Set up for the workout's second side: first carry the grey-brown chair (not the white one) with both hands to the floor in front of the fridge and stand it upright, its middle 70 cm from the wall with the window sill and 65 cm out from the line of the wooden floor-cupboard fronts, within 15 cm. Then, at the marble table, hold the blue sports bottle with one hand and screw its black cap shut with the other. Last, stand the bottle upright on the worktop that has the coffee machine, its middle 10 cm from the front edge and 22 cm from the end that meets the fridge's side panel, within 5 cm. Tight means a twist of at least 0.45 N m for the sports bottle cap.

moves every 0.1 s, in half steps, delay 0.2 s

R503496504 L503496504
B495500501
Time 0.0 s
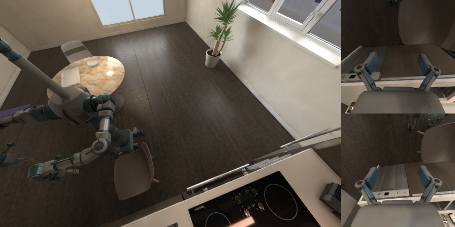C559 R234708279501600500598499520096e177668332 L315721262500600500598500520096e388677296

B481499505
B466499510
B458499512
L499492515 B459498511
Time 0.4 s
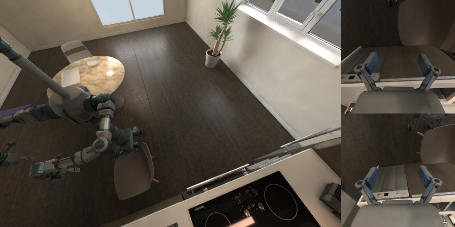C559 R234709284501600501598499521096e176668338 L316722268500600501598500521096e388677305

B467498509
B483500505
hold
hold
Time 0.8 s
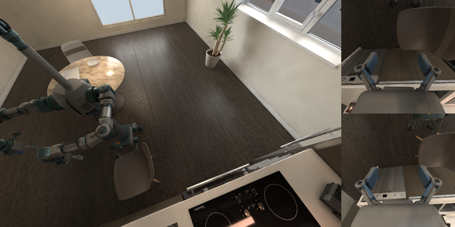C559 R233708299501600499597499524096e174668348 L314720285500600499597500524096e386677320

R504498497
hold
hold
hold
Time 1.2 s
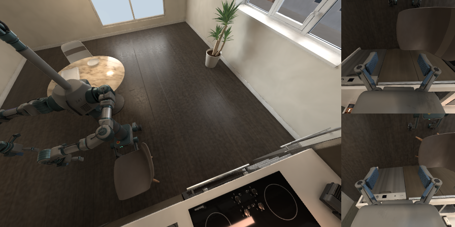C559 R233708296501600500597499524096e174668347 L315721282500600500597500524096e386677320

hold
hold
hold
L500496498496500503500
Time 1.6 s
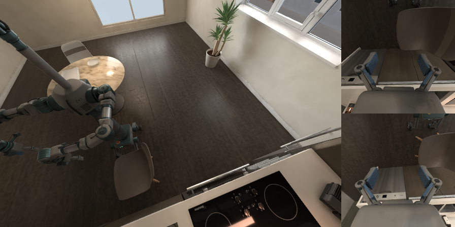C559 R233708296501600500597499524096e174668347 L315721282500600500597500524096e386677320

L498498488491500506500
L498500478486500511500
L498498470482500514500
L499494462477500517500
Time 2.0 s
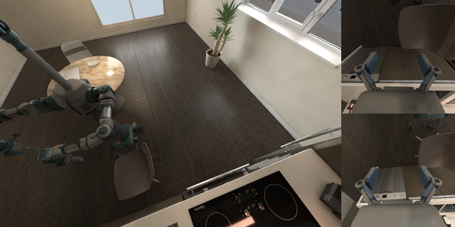C559 R233708297501600500597499524096e174668347 L314721278494600492597507524096e388678320

L497490454471500520500e522504506
L498486447467500520500e528502509
L499476441462502524500e530508510
L500468437456506527500e535514514
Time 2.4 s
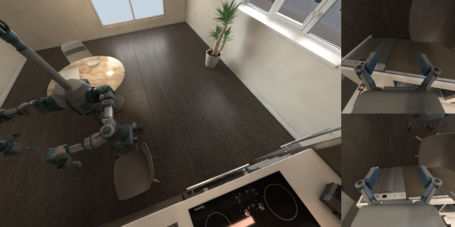C559 R233708297501600500597499524096e174668347 L313720269482595475595523521096e393679322

L504456434452508527500e538512515
L506444438448510526500e540516519
L508432446442514525500e545514522
L510420455438518526500e548516526
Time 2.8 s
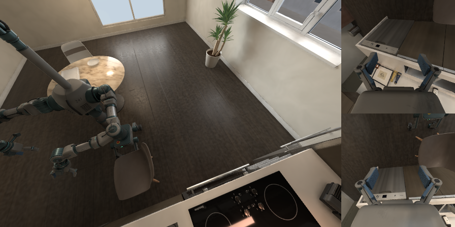C559 R233708297501600500597499524096e174668348 L313709253460572443588548500096e402681326

L511410471435520525500e548516528
L512402490433524521500e549516531
L512396512430530517500e549518535
L513396536427534514500e550514537
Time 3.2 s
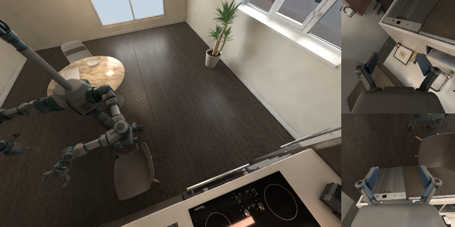C559 R233708297501600500597499524096e174668348 L315693247443537427578553466096e413684332

L514404561427536510500e548514540
L514414583428540506500
L519426600426542496500
L541436600414536476500e554482551
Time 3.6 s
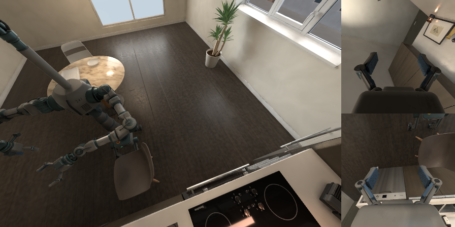C559 R233708297501600500597499524096e174668348 L319671261420491441556523420096e424686341

L566446581401526452500e557450552
L584466565400518436500e558434560
L594490557407516428500e553430565
L603512552416514422500e546436571
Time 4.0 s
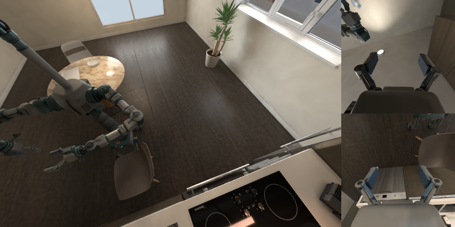C559 R233708297501600500597499524096e174668348 L331662276408488463538454420096e438677354

L615528545427512418500e541446574
L629538538439510416500e535456577
L642544532451506416500
L652544528462504416500
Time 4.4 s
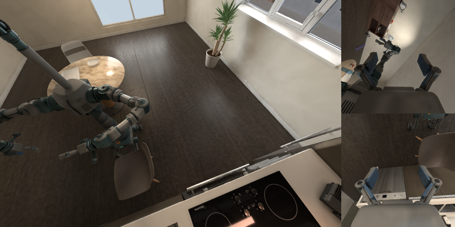C559 R233708297501600500597499524096e174668348 L356668286409525468489409459096e447666371

L660538529473500420500
L663534530481496424500
L661526534487494431500
L654518538492490438500e507492560
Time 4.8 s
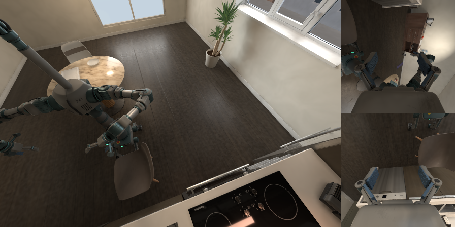C559 R233708297501600500597499524096e174668348 L390677291436564458438424480096e452661388

L644512542497488443500e504492554
L631506544503488451500
L614502543504488458500
L595500539504488467500
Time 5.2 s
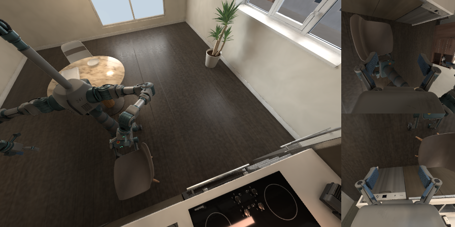C559 R233708297501600500597499524096e174669348 L424681301473583451413458476096e454661401

L576500536505490473500
L559498530504492479500
L539496521504492487500
L521496512503496493500
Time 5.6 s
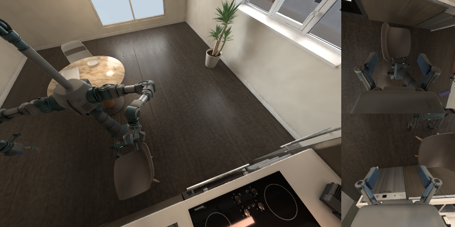C559 R234708297501600500597499524096e174668348 L439681307490587452409473470096e454663407

hold
hold
L498496502
hold
hold
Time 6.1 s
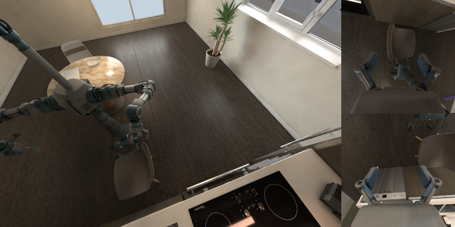C559 R234708297501600500597499524096e174668348 L442681308494588453408476468096e454663408

L497494505
hold
hold
hold
hold
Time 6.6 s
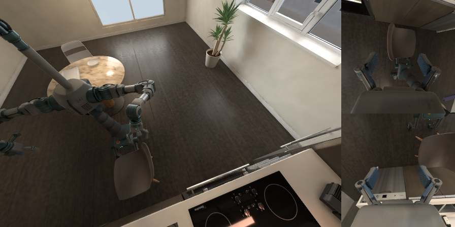C559 R234708297501600500597499524096e174668348 L441681308494588453408476468096e454663408

R498502502 L500502502
R498510502e500512498 L500510502e500512498
R500518502e502522498 L499516504e501524496
R500524502e501528496 L498522502e501532494
R500530502e502534498 L500530502e501538494
R500538502e502540498 L500538502e501546494
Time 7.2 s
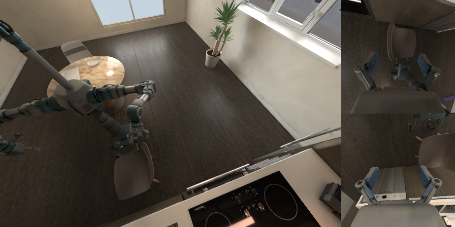C559 R234712297501600500597499524096e174673348 L442684309494588453408476468096e454668408

R500544502e500544498 L498542502e501550494
R498548502e500546498 L498548502e501550496
R498554502e500546500 L498554502e502552498
R500546502e500544498 L498546502e501548496
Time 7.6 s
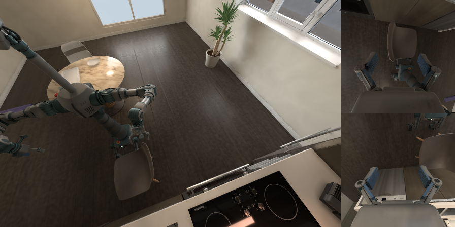C559 R234721297501600500597499524096e174682348 L442694308494588453408476468096e454679407

R500542502e501542496 L500542502e501544496
R498540502e502542498 L500540502e501544496
R498536502e501540496 L498536502e501542494
R498536502e501540496 L498536502e501542494
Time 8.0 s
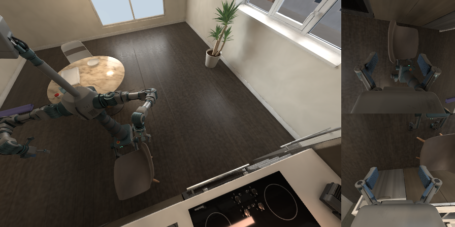C559 R234732297501600500597499524096e174692348 L442705308494588453408476468096e454689407

R500536502502500500500e501540496 L500536502502498500500e501542494
R500540502e501540496 L500540502e501542494
R498536500e502538498 L498534500e501542494
R498534502e500536498 L498532502e501540496
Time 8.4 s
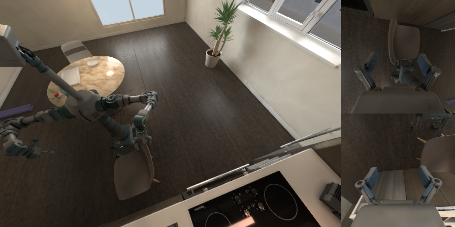C559 R234741297501600501597499524096e174701347 L442714308494589454409477467096e455698407

R500530502e500534498 L498530502e501536496
R500532502e500534498 L500532502e501536496
R500532502e500534498 L500532500e501536496
R498532502e500532498 L498532500e501534496
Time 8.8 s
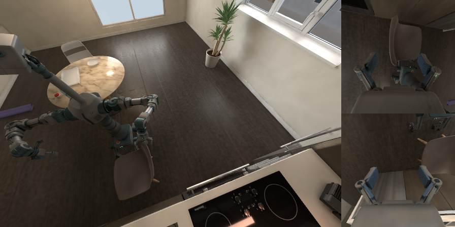C559 R234749297501600501597499524096e174709347 L442721308494589454409477467096e455707406

R498526500e502530498 L498524502e501532496
R498524500e501528496 L499524504e501532496
R500526502e502528498 L500528502e501532496
R500526502e501528496 L500526502e503530493
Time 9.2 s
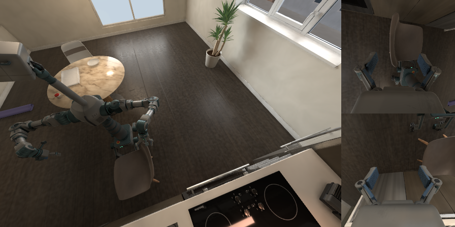C559 R234756297501600501597499524096e174716347 L442728308494588454409476467096e455714406

R498526502e500528498 L498524502e503530493
R498528502e502526498 L498526502e503530495
R500526502e501524496 L500526502e503528493
R500524502e501522496 L500526500e503528493
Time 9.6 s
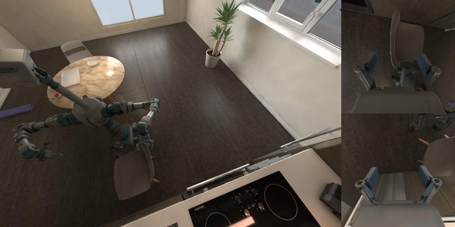C559 R234763297501600501597499524096e174722347 L442736308494589454409476467096e455721406

R500522502e502520500 L498524500e503526493
R498522502e502518500 L498520502e503526493
R498520502e502516500 L500518502e503526493
R498520502e502514500 L500520502e503526493
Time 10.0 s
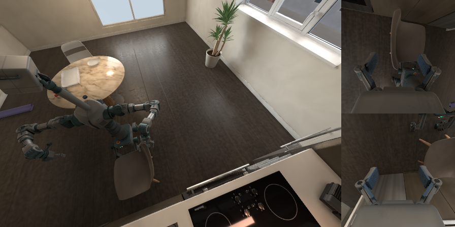C559 R234769297500600500597499524096e174727347 L442741308494589454409476467096e456726405

R500522502e502512500 L498522502e503526493
R500526502e502518498 L498524502e501526496
R498526500502500498500e502522498 L500524502e501528496
R498524500e502524500 L500524502e501530494
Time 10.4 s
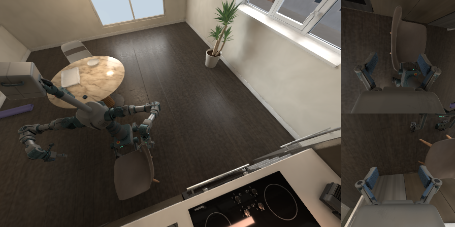C559 R234774297500600501597500524096e174730348 L442747308494589454409476467096e456732405

R498530502500500500500e502526498 L498530502e501532496
R500530502e502528498 L498530502e501534496
R498534502e502528500 L498534502e501536496
R498536502e502530502 L498536502e501540496
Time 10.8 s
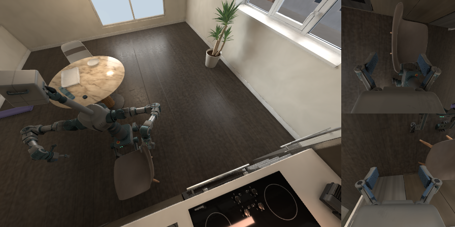C559 R234781297500600501597499524096e174735348 L442754308494589454409476467096e456738406

R498540502e502530502 L500538502e501544496
R500542502e502528502 L500540502e501542496
R500540502e503524504 L498538502e502538498
R498534502e505522505 L498532502e502536498
